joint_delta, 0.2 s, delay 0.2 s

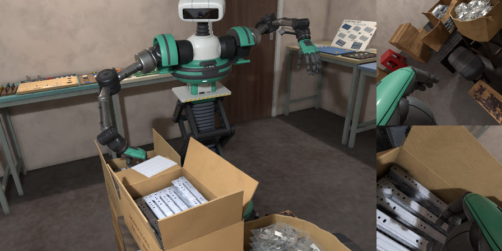R joints 38 73 -54 72 119 -78 -113, 383 -443 798, 1 0 -100, -12 99 0, 15, tips 15 26 125, 15 68 126, 6 44 74, -10 40 66, -21 39 59. L joints 71 128 -54 134 111 -56 1, 320 398 1110, -1 0 -100, -99 17 1, 96, tips 15 12 123, 21 -106 124, 4 -106 125, -13 -107 122, -28 -104 102. Torso joints 282. Base. Camera 1527 -572 1483, -88 27 -40, 32 95 -5

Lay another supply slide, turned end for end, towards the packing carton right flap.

R499500500496500500497500t500500500i500500500m500499500r500500500l499500499 B500500500
